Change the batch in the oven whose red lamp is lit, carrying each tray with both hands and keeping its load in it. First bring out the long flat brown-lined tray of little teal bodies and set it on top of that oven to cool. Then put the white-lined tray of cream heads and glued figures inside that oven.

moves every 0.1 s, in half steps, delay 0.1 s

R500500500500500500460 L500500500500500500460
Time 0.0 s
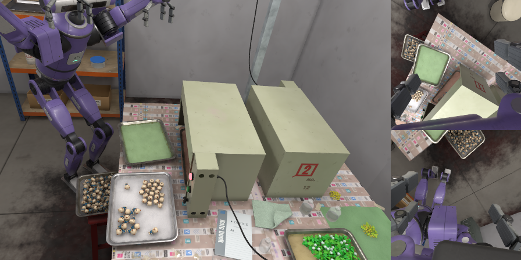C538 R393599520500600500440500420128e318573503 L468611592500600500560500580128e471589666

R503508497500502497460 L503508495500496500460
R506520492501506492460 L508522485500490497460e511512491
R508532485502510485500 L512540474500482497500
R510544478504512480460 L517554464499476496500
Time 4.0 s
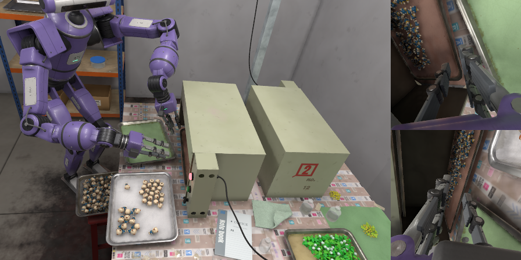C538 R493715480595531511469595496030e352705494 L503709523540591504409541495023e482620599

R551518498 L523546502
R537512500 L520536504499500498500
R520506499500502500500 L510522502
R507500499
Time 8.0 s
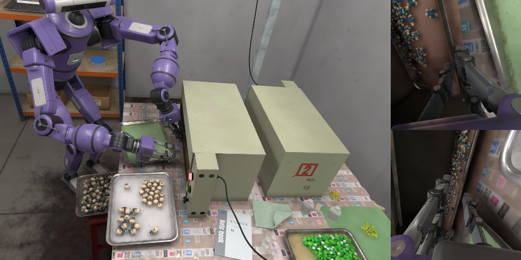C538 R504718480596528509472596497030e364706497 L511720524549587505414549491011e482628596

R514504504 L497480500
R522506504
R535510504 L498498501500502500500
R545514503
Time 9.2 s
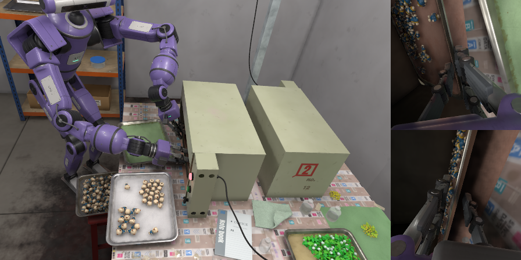C538 R522723482596528509472596497030e383701504 L511717525551586505415551491010e482625596

hold
hold
hold
hold
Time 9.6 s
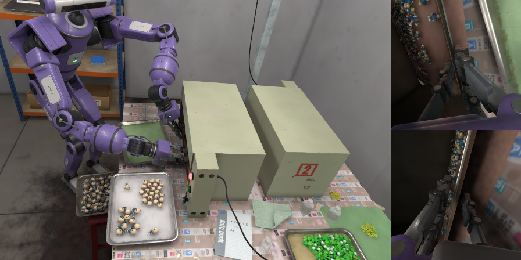C538 R522723482595529509471596497019e383701503 L511717525551586505415551491010e482625596

hold
hold
hold
R493494498500502494500 L493492498502502499500
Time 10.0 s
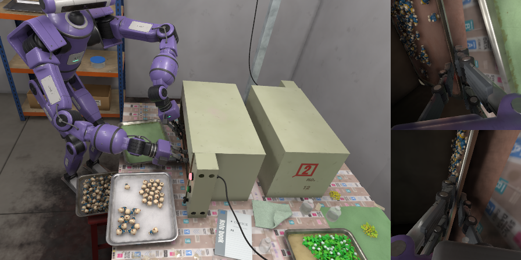C538 R522723482595529509471596497011e384701503 L511717525551586505415551491010e482625596

R486488499501502492500 L487486498500502497500
R482478497501500486500 L480480496500500494500
R477472498501500483500 L477478498500500494500
R477470498500500479500e476530521 L476478500500500494500e492480491
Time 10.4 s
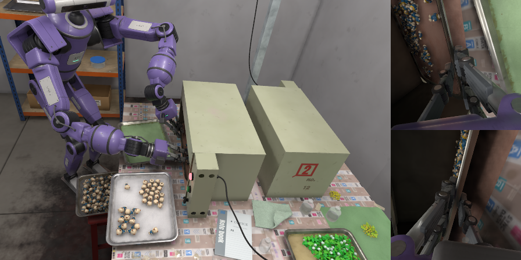C538 R519721481597524509476597498012e380703503 L507714524554584506416554492009e481624595

R477466498500500476500e479534531 L476478500499500496500e492478491
R470462499502500475500e475536532 L470476499502500496500
R462462499502500475500e467538529 L462476499502500496500
R445462498502500475500e453538522 L446476496
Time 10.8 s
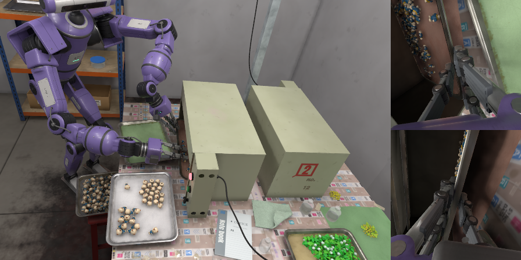C538 R513715481599512509488599499013e375708506 L501709523558581505419558492009e479619593

R431462497503500479500e439536516 L432476495
R417466493e427528508 L418478492
R408474492e419522502 L410484491501500504500
R407478494e416518501 L407486491501500507500
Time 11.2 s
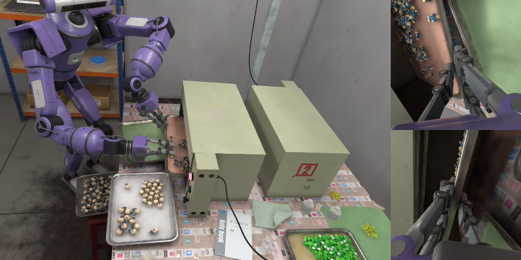C538 R497709479600504508496600499013e360714506 L485704522559581505420559492009e476615589

R407478494e418516503 L406486492499500508500
R408476492e419512507 L407484491
R408476492e423510512 L408484492501500507500
R415472494e430506514 L414480493501500507500
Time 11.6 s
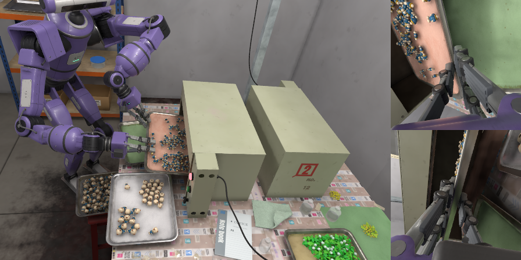C538 R476705477600504508496600499013e339715503 L465701520556583505418556492009e470612582

R425466496e437502513 L424474495500500506500
R441452499e451496505 L441462499500500506500
R459440501503498492500e464488495 L459448501500502506500
R478422506e479478482 L476430505
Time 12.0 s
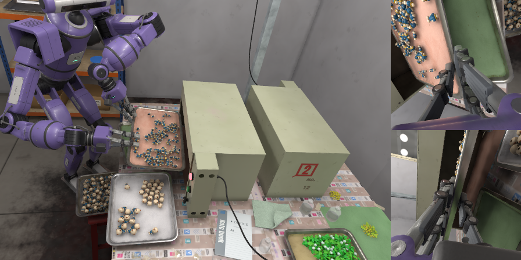C538 R461698476600504508496600499014e323712502 L450693519554584505416554492009e465608577

R491412508 L487418506
R495402507 L494410505
R498400507 L497408505
R500400503 L498408501
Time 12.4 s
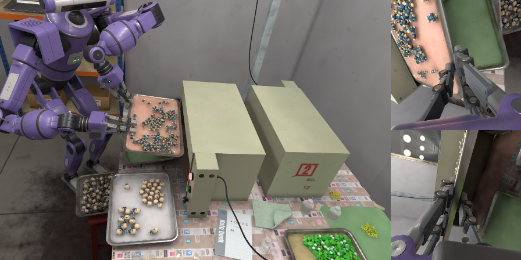C538 R458679477600504508496600499013e318702493 L447674520553585505416553492009e463598581

R502404499 L500412497
R507416496 L507422496
R516430497 L516436497501500502500
R530448501 L530454501
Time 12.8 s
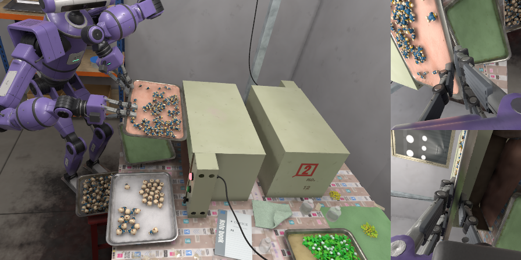C538 R459660476600504508496600499013e321692485 L448655519553585505416553492009e462590585

R545464503 L545470503
R563480506502500496500e571510496 L563488506501500504500e521500530
R576492508 L576498508
R587498512505498496500 L586504510
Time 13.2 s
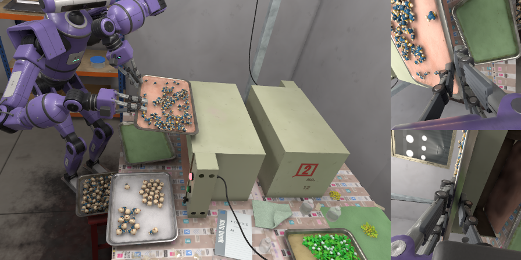C538 R471654477600505508495600498013e333689481 L460649520552585504415552492009e464588591

R591500511 L591506511501500504500
R593500512502500496500 L594506511
R593498512502500496500 L596506512
R593498512 L594506511503500503500
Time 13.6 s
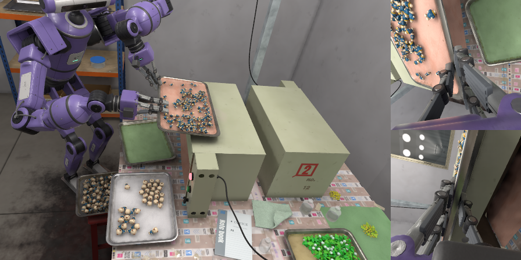C538 R492655479599506508494600498013e353689481 L480650522550587504414550491009e471591600

R591500511505500496500 L594504511
R589500510503500497500 L591506511501502502500
R584498511 L586506510500502503500e513514515
R570500510503500497500 L572506509501500504500e509514508
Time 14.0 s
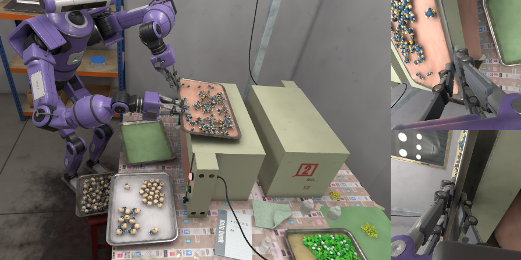C538 R512655481599508508492600498012e372685485 L501650524548587504413548491009e476596605

R555500508502500499500 L558506508501500504500e508514503
R538502504501500502500 L541508504501502507500e507512502
R525506505503500503500 L527508503502502509500
R514506504501500504500 L517510504501500507500
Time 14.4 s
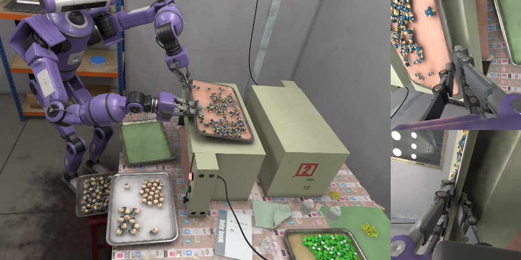C538 R524657482599513508488599498012e385681488 L513651525544590504411544492009e478598607

R510506502500500503500 L513508502501500507500
R505504503 L507506502
L503506500500500503500
hold
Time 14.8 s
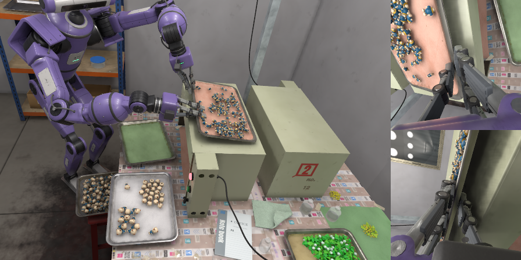C538 R526658482599515508485599499011e387679489 L515652525541591504409541492009e478599606

hold
hold
hold
R500500500500500500510
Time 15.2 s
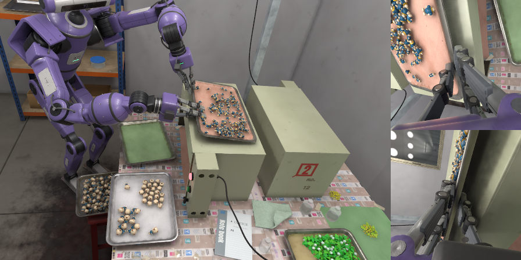C538 R526658482599515508485599499010e387679489 L515652525541591504409541492009e478599607

hold
hold
hold
hold
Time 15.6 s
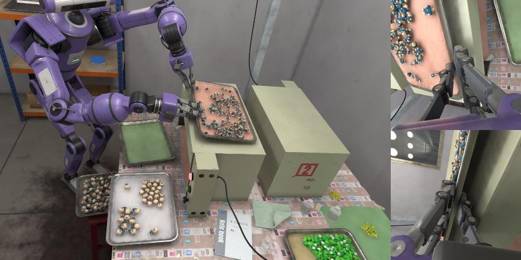C538 R526658482599515508485599499010e387679489 L515652525541591504409541492009e478600606

hold
hold
hold
hold
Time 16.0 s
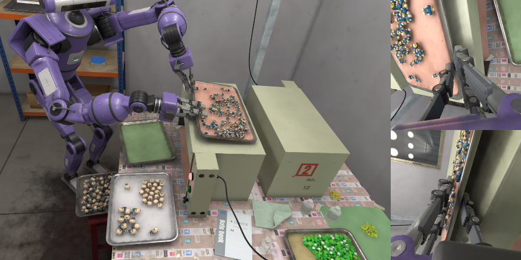C538 R526658483599514508486599499022e387679489 L515653525541591504409541492009e478600606

R486500499
R469496498
R458492494
R454492495e464514486
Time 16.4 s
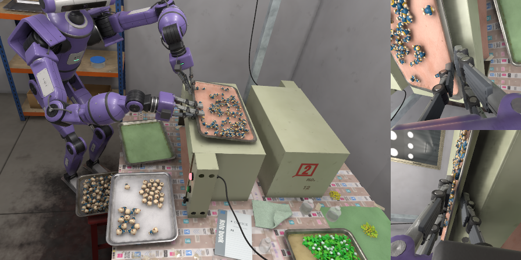C538 R521657482599515508485599499022e384680488 L515653525541591504409541492009e478600606

R452492497 L497502500
R454492495 L497506500
R454492495 L497510500
R451492495 L494514500
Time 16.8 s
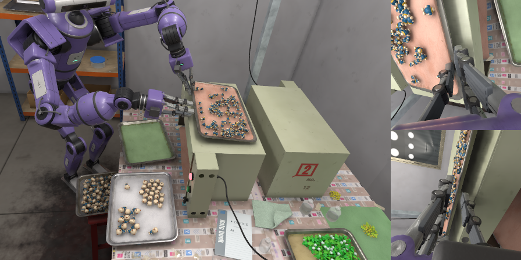C538 R511655481599515508485599499022e376683484 L515654525542591504409542492009e479600607

R456492496 L494520500
R463494497 L494524500498498504511
R477498498 L497516500
L498506501
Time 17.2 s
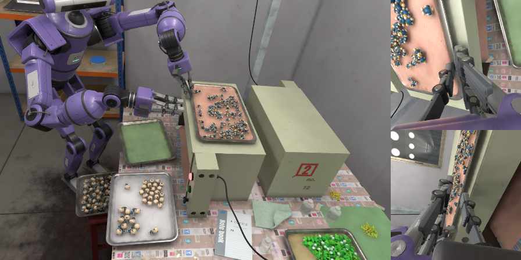C538 R502654480599515508485599499022e367684482 L514658525543590504410543491009e479602607

hold
L503504500500500503500
hold
hold
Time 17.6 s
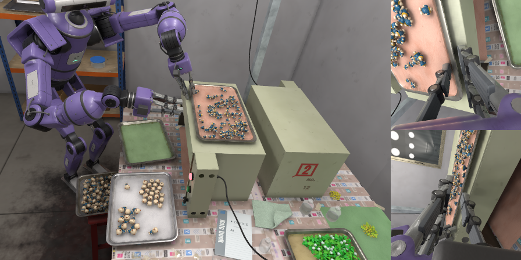C538 R501654480599515508485599499022e366684481 L514658525541591504409541491020e479602607

hold
hold
R500498500
hold
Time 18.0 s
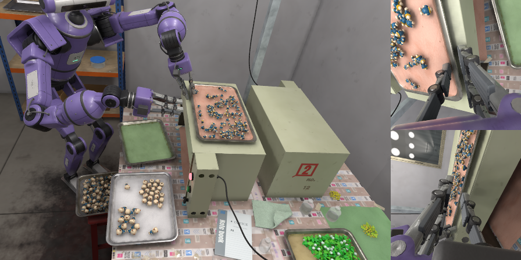C538 R501654480599515508485599499022e366684481 L514658525541591504409541491020e479602607

R498498501
hold
hold
hold
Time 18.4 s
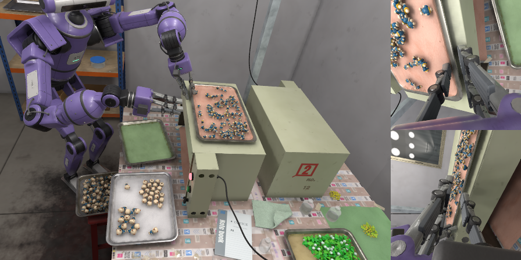C538 R501653481599515508485599499022e366684481 L514658525541591504409541491020e479602607

R490498498 L489486499
R480498496 L477470498
R472496495 L466458495
R467498492500500503500 L458458491499502498500
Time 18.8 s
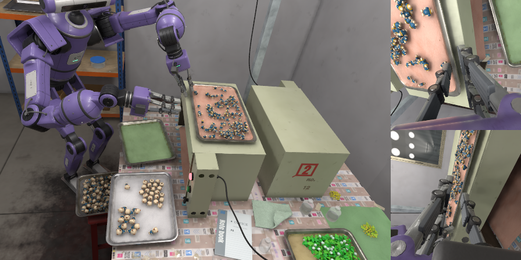C538 R498653480599515508485599499022e364684481 L511654525541591504409541491020e479600607

R463504479498498510500 L452472481499508496500
R460512463498498515503 L447486469498514494504
R454516447498498523500e466464476 L440502459496520490500e486486483
R450522437497496530505e471456475 L435512450495524486506
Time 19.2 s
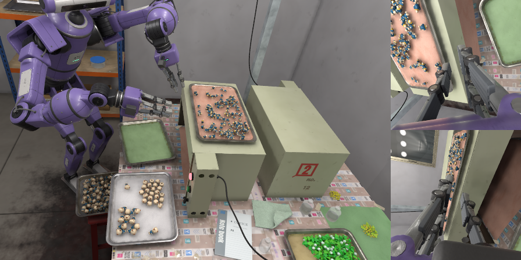C538 R489655474597524509477597497022e356680477 L499649520544590499410544498020e476597605

R449522433495496531500e475452477 L433516447497526484500
R451524431497496530506 L434518449497526484500
R456522440497496527500 L442516455497522487500
R465516454497498521500 L452512463498518489500
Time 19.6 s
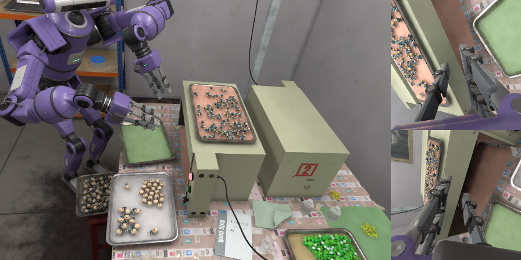C538 R478660459589545511456589494028e351671472 L485652508554583487418555513026e473595599

R475512466499500517500 L465508472498514491500
R483510478499500511500 L477506483498510494503
R492504488500500506500 L491504492499506498500
R497502497 L496502498
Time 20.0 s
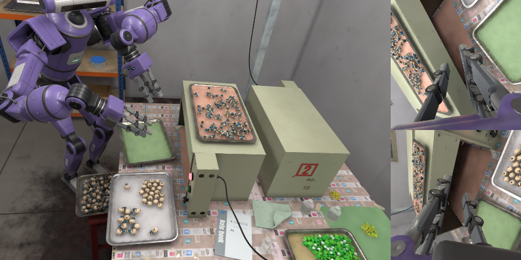C538 R473662452583554511447584492028e349665470 L478654503557579480423561520026e470595594

R500500500498500501500 L500500500
R500500500
hold
hold
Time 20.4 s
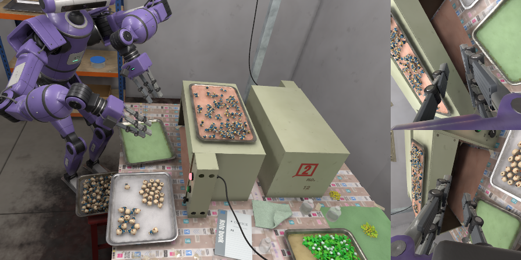C538 R473662452583555511446584492028e349665470 L477654503557580480423560520029e470595594

hold
R500508500 L500506500e503512497
R502520499e495510497 L500520500e512536495
R502536499e492518494 L502536499e519558494
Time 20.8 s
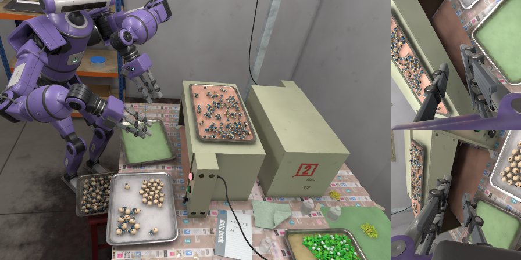C538 R473664452583555511446584492028e349665470 L477655503557580480423560520029e471596594

R502544499e491526492 L503546497e520568493
R500554500e492534494 L502552499e519574491
R500546500e495534494 L500546500e518566493
R500540500e498532494 L500540500e513556494
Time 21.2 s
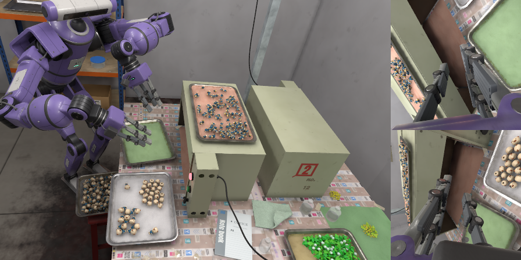C538 R473675452583555511446583492028e347671469 L478666503557580480423560520029e475611593

R500534500e498530494 L501536502e510550494
R500536500501500502500e498532494 L500536500e510550494
R500536500e499534493 L500538500e512554492
R500540500e496538493 L500540500e512558492
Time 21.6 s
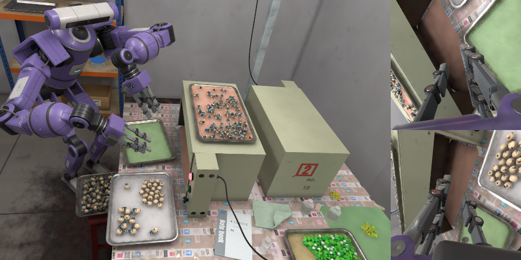C538 R473683452583555511445583492028e347678468 L478674503557580480423560520029e478623592

R500542500e496540493 L500544500e513562491
R500542500e496540493 L500542500e513562491
R500538500e496538493 L500540500e513562491
R500530500e496534493 L500532500e512558489
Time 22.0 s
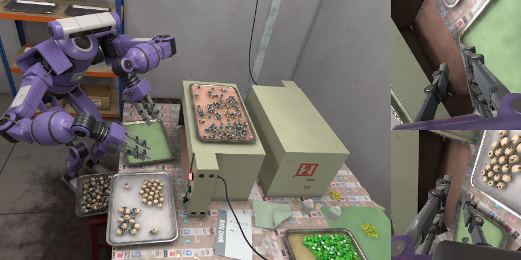C538 R473693452582555511445583492028e346687466 L478684503557580480423560520029e481636590

R500518500499500498500e498526491 L500520500e509550489
R498506501e495512494 L498506501e505530493
Le500512494
hold
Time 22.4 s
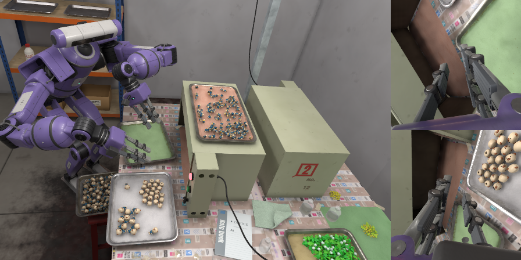C538 R473696452583555511446584492028e345692464 L478687503557580480423560520029e484647588

R500502500
hold
hold
hold
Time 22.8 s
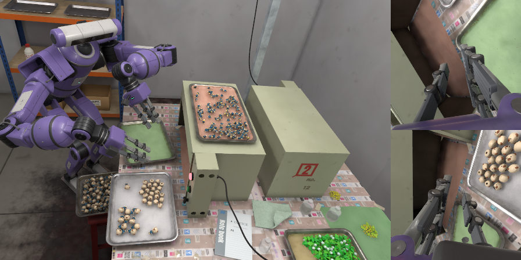C538 R473696452583555511446584492028e345692464 L477687503557580480423560520029e483647588

hold
hold
hold
R490506485 L488506489502502499500e491486489
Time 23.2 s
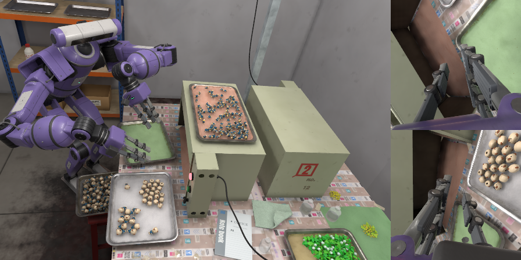C538 R473696452583555511446584492028e345692464 L477687503557580480423560520029e484647588

R478510472 L473514475500502497500e482480473
R465516456500500503500 L459518462500502497500e474490461
R458520446501500504500 L451526456500504497500e469500450
R452522436501498504500e489504499 L441530448499506496500e462510441
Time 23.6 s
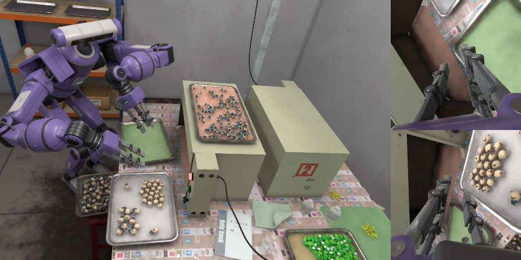C538 R467698445582556511445583492028e342692464 L471691497558579479424561522029e480645583

R447524427500498506500e480498501 L435532440499506496500
R444526427500500506500 L432534437499506496500
R444526427500500506500 L432536440499506496500
R444526427 L432534440499508496500
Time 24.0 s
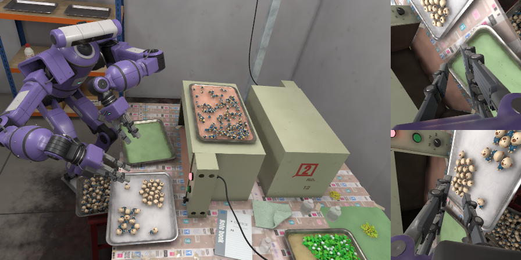C538 R455703429580559512442581491028e338692465 L456698484560577477427564525029e470648569

R446526425498500504500 L433534439500508494500
R446526425498500507500 L433534439500506494500
R445524428500500506500 L435534440499506496500
R451524434500500506500 L440532446499506496500
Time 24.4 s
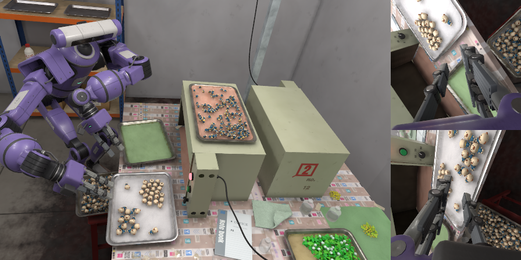C538 R442709412578562512439579490028e338691464 L441706470562575475431567528029e455652555

R461522443500500506500 L449528451499506496500
R479522457 L469528458499506498500
R499526469 L488528465499504498500
R520532480 L512532471
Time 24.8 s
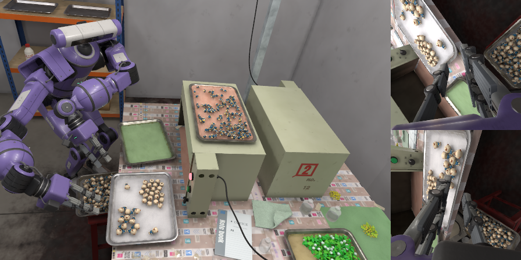C538 R435714401576563513438577490028e343689464 L432712460562573472434568531029e441657546

R533534490 L526534475
R533528495 L527530482
R524520497 L519520489
R513510499498500501500 L510508494
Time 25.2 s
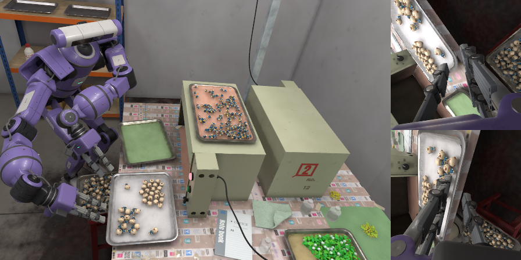C538 R441721399576564513437577490028e352690464 L436719455563573472434569531029e438662545

R504502499
hold
L501500502
hold
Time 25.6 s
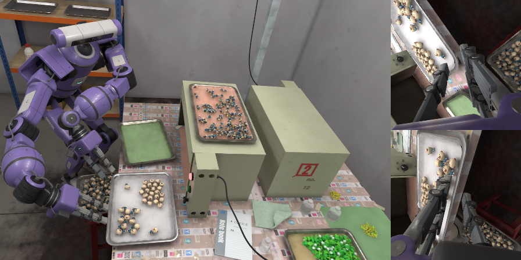C538 R442721399576564513437577490028e355690464 L437720454563573472434569531029e439663545

hold
hold
hold
R501502502 L502502499
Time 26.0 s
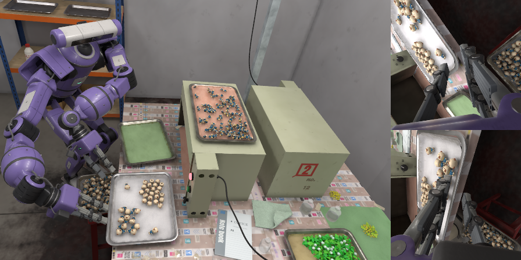C538 R442721399576564513437577490028e354690464 L437720454563573472434569531029e439663545

R510508502 L507510496
R520514501 L515518493
R525520502 L521522490
R524520503 L521522490
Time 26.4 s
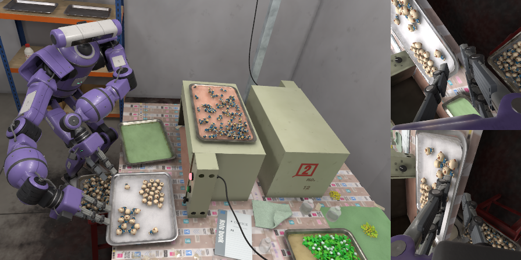C538 R445724399576564513437577490028e356691464 L439722453563573472434569531029e439664545

R524518503 L519520491
R524518503 L519520491
R521518503 L518520493
R517516501 L518520493
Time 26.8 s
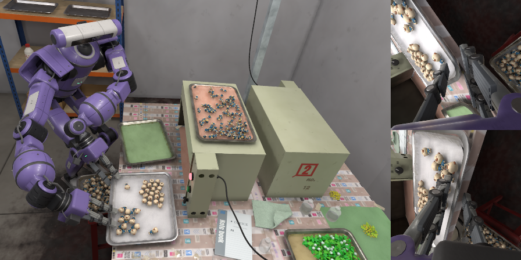C538 R450728400576564513437577490028e362692465 L443727451563573472434569531028e439668544

R511510501
L506508498
hold
R500500500500500500472 L500502500500500500470
